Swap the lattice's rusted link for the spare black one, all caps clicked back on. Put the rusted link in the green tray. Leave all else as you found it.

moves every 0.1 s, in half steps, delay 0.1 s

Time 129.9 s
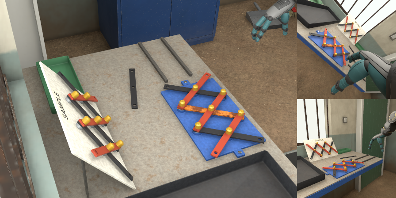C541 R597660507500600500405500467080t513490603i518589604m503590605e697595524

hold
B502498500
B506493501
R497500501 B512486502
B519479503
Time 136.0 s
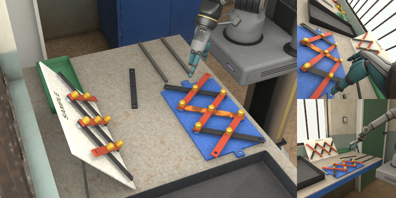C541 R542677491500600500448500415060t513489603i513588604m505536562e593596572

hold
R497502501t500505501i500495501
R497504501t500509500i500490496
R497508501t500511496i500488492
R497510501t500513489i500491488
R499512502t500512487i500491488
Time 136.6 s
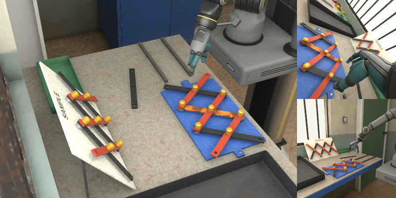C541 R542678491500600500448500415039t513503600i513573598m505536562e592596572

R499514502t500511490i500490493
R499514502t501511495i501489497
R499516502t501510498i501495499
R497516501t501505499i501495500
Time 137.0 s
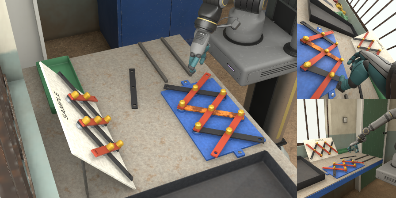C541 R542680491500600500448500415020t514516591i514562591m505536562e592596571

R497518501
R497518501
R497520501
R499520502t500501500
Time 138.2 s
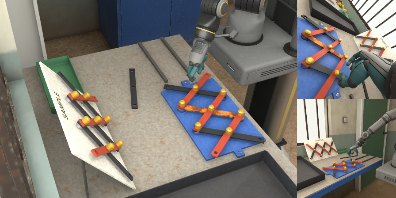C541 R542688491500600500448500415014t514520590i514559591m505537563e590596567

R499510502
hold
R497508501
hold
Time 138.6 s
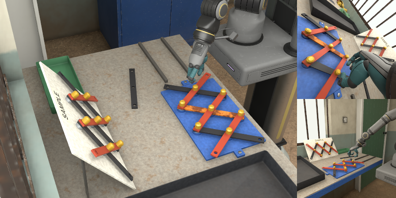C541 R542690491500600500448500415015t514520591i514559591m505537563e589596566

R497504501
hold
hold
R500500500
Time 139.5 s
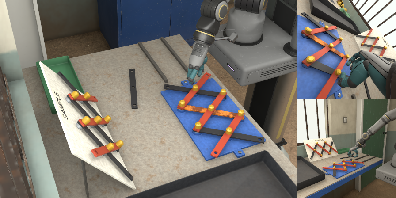C541 R542690491500600500448500415015t514520591i514559591m505537563e589596565

R500548500498500499500
R497556501
R497554501
R496542503
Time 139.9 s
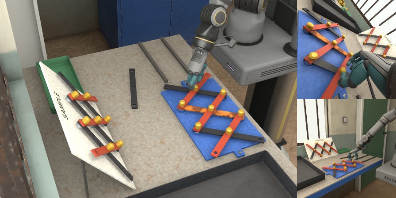C541 R542698491500600500448500415015t514520591i514559591m505537563e586597561

R499526502
hold
hold
R500508500
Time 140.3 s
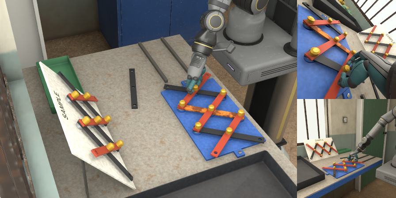C541 R542700491500600499448499415014t514520590i514558590m505537563e582598561

Ri500501502
hold
hold
hold
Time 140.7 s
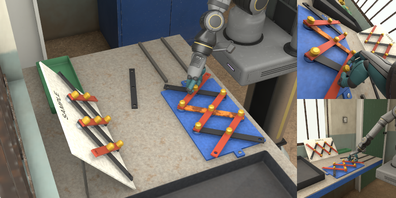C541 R542700491500600499448499415014t514520590i514559590m505537563e582598561

R500502500t499499502i499501503
R500496500
R500494500
hold
hold
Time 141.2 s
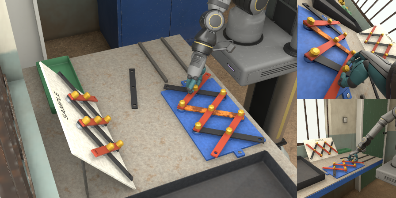C541 R542700491500600499448499415015t514520591i514558592m505537563e583598561

Rt500500499
hold
Ri500501500
hold
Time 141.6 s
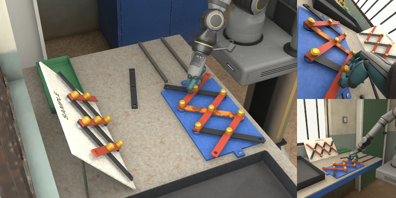C541 R542700491500600499448499415015t514520591i514559593m505537563e583597561

hold
R497500501502500501500t501505500i501494499
R496500500
Ri501494499
R497498501i500494500
Rt500501500i500495500
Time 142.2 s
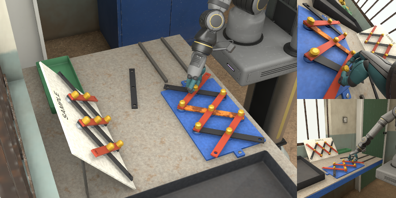C541 R541700491500600500448500415008t515524591i515553592m505537563e584598560

Rt500496500i501495500
Rt500502498i501496497m500500499
Rt501511495i503489493m500500498
Rt502519491i504484488m500500497
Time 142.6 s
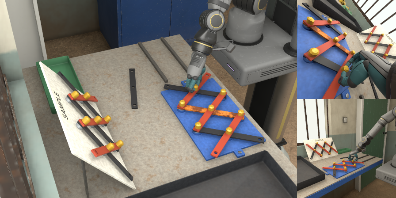C541 R541700491500600500448500415006t515524590i515550592m505537562e584597560

Rt502519490i503482487m500500497
Rt503520490i502480486m500500497
R500500500501500498500m500500497
R499502497505500494500t504519489i504480486
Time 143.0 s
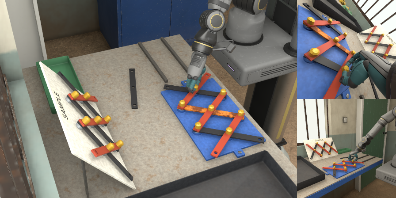C541 R541700491500600500448500415004t513526590i516550592m505537558e584597560

R497504496512500493500m500500497e514504471
R496504494518500491500
R495506496523500489500
R493506492527500484500m500500498
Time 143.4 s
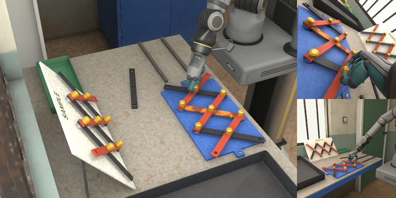C541 R541700490504600505448506415004t513526590i515549592m505537555e586598557

R491506491534500481500
R489506490540500477500
R490504489542500478500t505521487i504482488m500501499e496528429
R491506491533500482500
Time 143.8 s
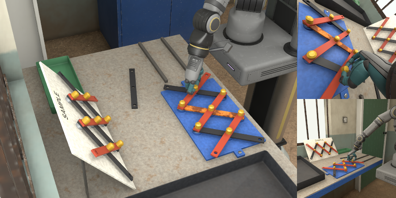C541 R541699490513597521450525417005t514524592i516548591m505537554e585600549

hold
R497506501499502502500
R502506505481502511500
R505504509469500518500
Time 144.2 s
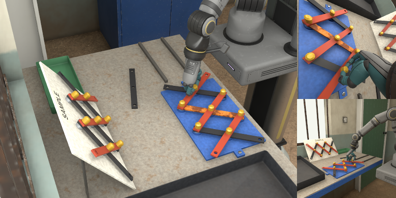C541 R541699490517594529451534419005t516524592i516546591m505538553e586601547

R505502509463500522500
R505496507460500523500t501520488i504483487
R505490507460500523500
R503490508471502519500
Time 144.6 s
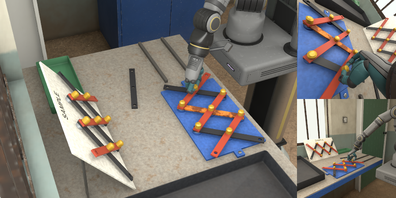C541 R541699490507599510449512415004t516526590i515548592m505538553e586598556

R498492508t501517492m500500499
Rt500513494i503485489
Rt500509496i503488492
Rt500507497i502490493
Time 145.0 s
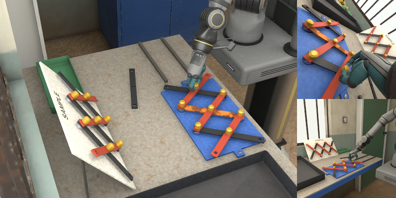C541 R541698490500600500448500415004t515526590i516548592m505538552e586597560

hold
hold
hold
R495486497t500506498i501492495
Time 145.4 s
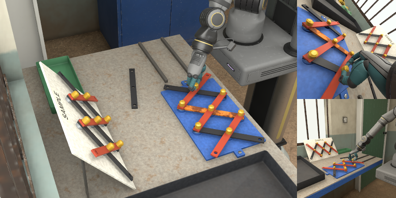C541 R541698490500600500448500415005t515525590i516548592m505538552e586597560

R486474493t500505499i501493496
R465472481t500504499i501494496
R440482467
R415494450t501504498
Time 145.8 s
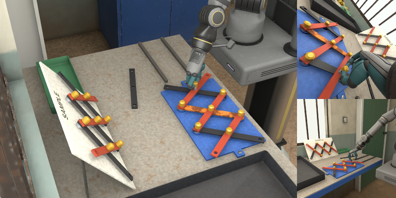C541 R539695489500600500448500415006t515525591i515548591m505538552e586597559

R403508443t501503498i501495497
R419530452498498499500
R445552467m500500501
R472558484t500504498i501494496
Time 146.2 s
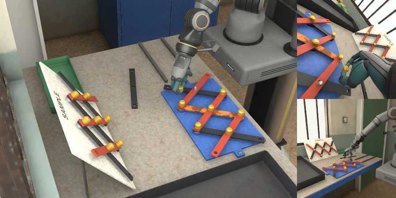C541 R526697481500600501448501415006t515525591i516549591m505538552e578602549

R487552494t500505498i501493496
R496534498t500503499i501495497
hold
R499506502
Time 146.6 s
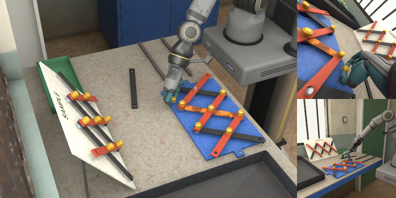C541 R524704480500600500448500414006t515524591i515549591m505538553e572605548

hold
Ri501494497
Rt500504499
Ri501495497
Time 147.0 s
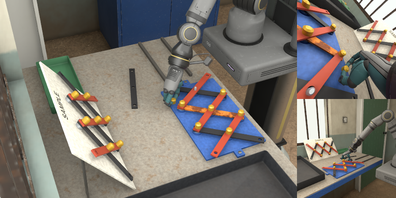C541 R524705480500600500448500414006t515525591i515549591m505538553e572605548

Rt500501499i500498499
Rt500499500i500501500
Rt500498500i500501500
Rt500497500i500502500
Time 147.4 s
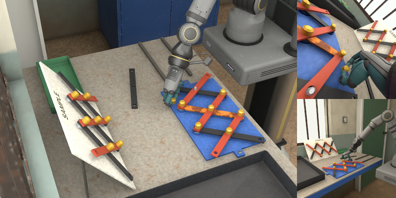C541 R524705480500600500448500414007t515524591i515550591m505538553e571605548

Rt500497500i500502500
Rt499494501i499508500m500500501
Rt499494500m500499505
Rt498495500m500500505
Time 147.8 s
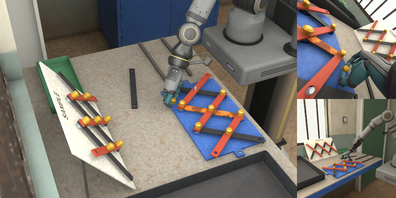C541 R524705480500600500448500414013t515520590i515555591m505538554e571605548

Rm500500505
R499498502t499500500m500500505
R499482502t500502500
R502464501t501508498i501493498m500500501
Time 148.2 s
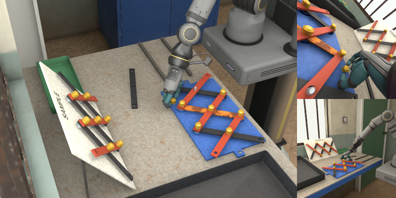C541 R524705480500600500448500414018t514517590i514558591m505537560e572604548

R510440503t501515495i502486494m500500497
R526428506t500501501i499502501m500500501
R559438511t500496502i499507503
R594460516m500500502
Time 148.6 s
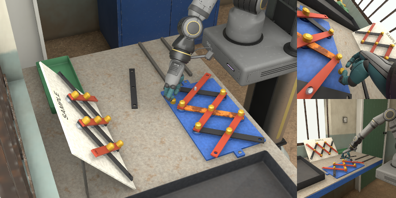C541 R526696480500600500448500414007t514525589i515552590m505537561e580601551

R618482521m500500501
R627494523t500499500
R618498521
R604500519501502498500
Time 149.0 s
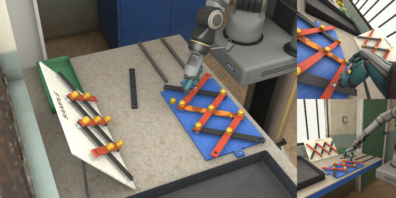C541 R542693483499600500448499414015t514520590i514559592m505537562e589597559

R592500515
R580508514
R570520511
R554530508
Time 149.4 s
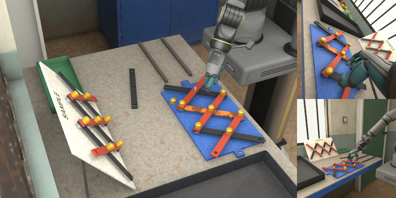C541 R557693485500600500448500415015t514520590i514559592m505537562e591596565

R535538506
R518534504
hold
hold
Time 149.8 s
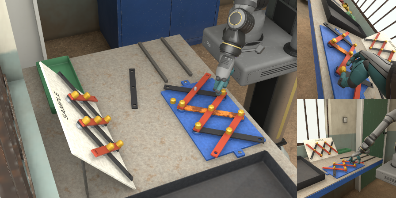C541 R562699486500600500448500415015t514520590i514559592m505537562e593596562

hold
R498500499
hold
hold
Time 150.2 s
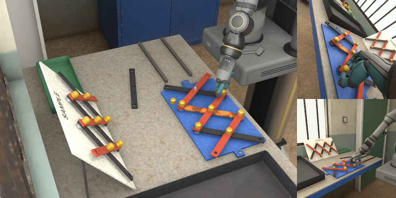C541 R562700486500600500447500415015t514520590i514559592m505537562e593596561

hold
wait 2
R499500502e491500505
Re488500506
hold
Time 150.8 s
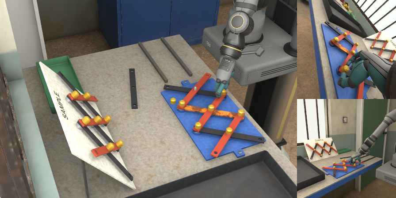C541 R563700486500600500448500415015t514520590i514559592m505537562e592596561

hold
hold
hold
Rt500504500i500495500
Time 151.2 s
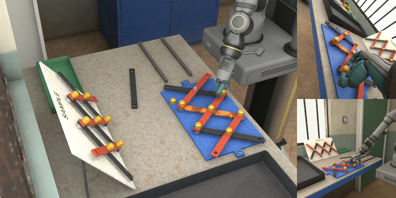C541 R563700486500600500448500415015t514520590i514559592m505537562e592596562

R498500499t501505500e493500501
R498500499499500502500i501495500
Ri501495500
Ri501495500
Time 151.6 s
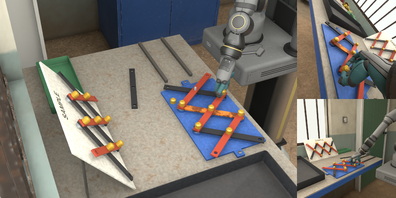C541 R562700486500600500447500415008t515524590i515554592m505537562e591597562

Rt499497500i500495500
Rt500502499i501496498
Rt501511495i502490493m500500498
Rt502519490i503484488m500500497
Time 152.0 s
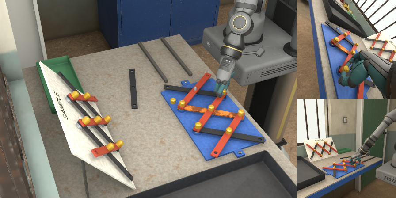C541 R562700486499600500448500415006t515524590i515550592m505537562e591597562

Rt502519489i503483488
R499498502t503520489i504481487m500500497
R497498501501500498500
R496500500506500496500m500500497
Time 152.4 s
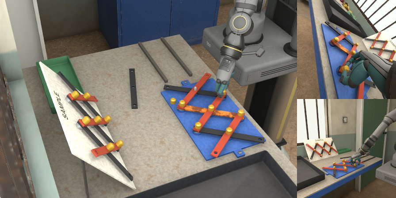C541 R562700486499600500448500415004t514526590i516550592m505537559e591597562

R495502497512500493500t504520488
R493502497516500490500
R494504495522500486500m500500498
R493504492528500483500
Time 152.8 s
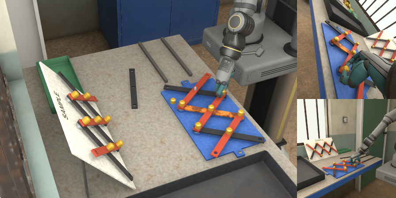C541 R562700486502600505447506415005t514526591i515549592m505537556e590597560

R494504490535500477500
R493504488539500474500t503521487i504482488m500500498
R493504488538498472500
R494506488528498478500
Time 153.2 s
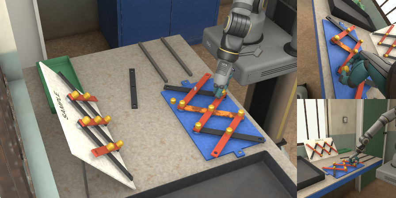C541 R562699485512597522449525418004t516525591i515548591m505537554e585599555

R495508491515500487500
R499506497496500503500
R502506505481500513500
R503504508468500520500
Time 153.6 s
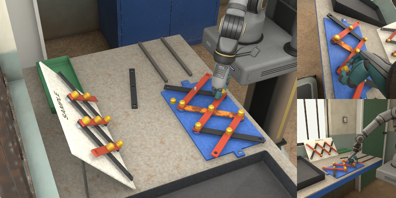C541 R562699485517594528451533420004t516525590i515547591m505537553e585599554

R503502508465500523500
R503498508465500523500t501519490i504482486m500501499
R503494508468500520500
R504492506471500515500
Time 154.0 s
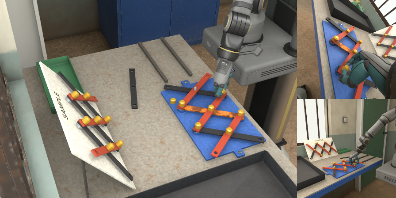C541 R562699485505599511448512416003t516527589i515548592m505537553e589597560

R506492505480498510500t501517492i504483487
Rt501513495i503486490
Rt500508497i502489493m500501499
R499498502498500499500t500507498i502490494
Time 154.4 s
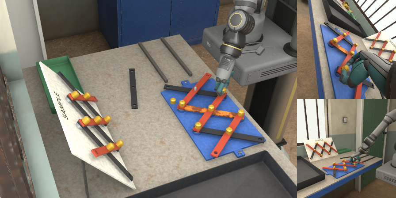C541 R562698486500600500448500415004t515526590i515549592m505538552e591596563

R499500502t500508497
Rm500499501
hold
hold
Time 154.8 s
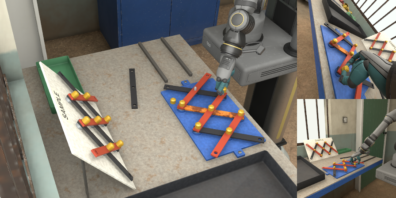C541 R562698486500600500448500415005t515526590i515548592m505538552e591596563

R502486496
R508476488t501507497i502492495
R524476469t501506498i502494496
R537492451t501505498i501494496
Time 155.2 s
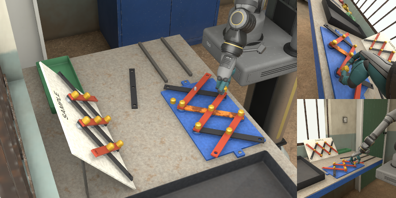C541 R563696484500600500447500415005t515525590i516549592m505538552e592596564

R539522452t500504498i500495496
R529548463i500495497
R517558479
R507552490t501503499
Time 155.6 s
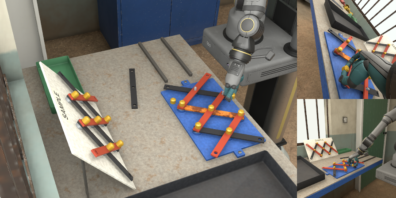C541 R569700478500600500448500415005t515525590i515549591m505538552e591598556

R502534496i501495498
hold
Rt500503499i501496498m500500501
hold
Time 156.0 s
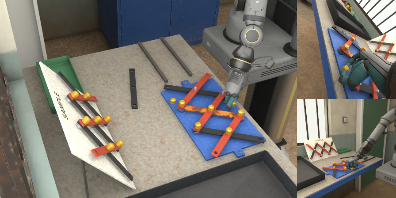C541 R569705477500600500448500415005t516525591i515549591m505538553e590599552

hold
Rt500504499i501495498
R497500501t500503499i500496498
Rt500501500i500499500
Rt500499500i500501500
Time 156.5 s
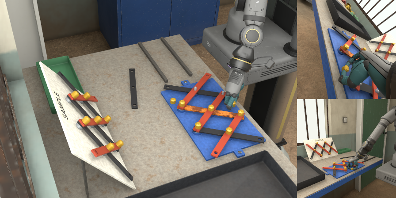C541 R569705477500600500448500415005t516525590i515549591m505538553e590599552

Rt500498500
Rt500498500i500502500
Rt500497500i500503500
Rt499494501i499508500m500500501
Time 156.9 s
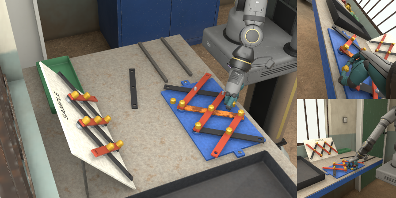C541 R569705477500600500448500415008t516523590i515551591m505538553e590599552

Rt498493501i498510500m500499504
Rt498494500i498509500m500499506
Ri498506500m500499506
R499498502t499501500i499502501m500500506
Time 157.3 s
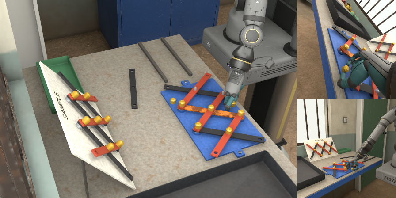C541 R569705477500600500448500415019t514517590i514560591m505536558e590599552

R499484502t500508498i501492498m500500502
R498466499t502520493i503482492m500500499
R499442493t504528486i506474484m500500497
R502428481t500496502i499506503m500500501
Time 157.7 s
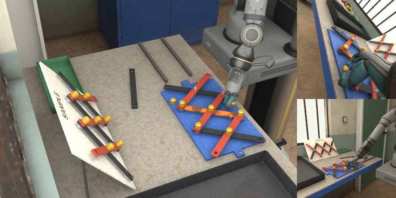C541 R569702477500600500448500415005t514526588i515552588m505536560e591598555

R512438452t500493502i499508504
R519462427t499491502i498510504
R520496421t500495501i499505501
R516522430t500499501i499500500
